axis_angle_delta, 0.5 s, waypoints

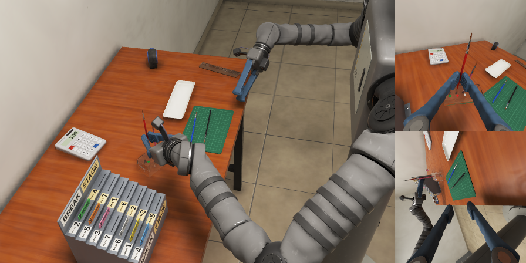R 435 -227 71, 28 82 -50, -16 -48 -86, 36. L 652 102 127, 70 -58 -41, -64 -77 0, 3. Camera 261 891 960, 21 -70 -68, -97 -24 -5

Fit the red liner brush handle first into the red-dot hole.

left position: 0.0 0.0 -1.9; rotation: -0.67 0.74 0.00 0.5; gripper: 0.0
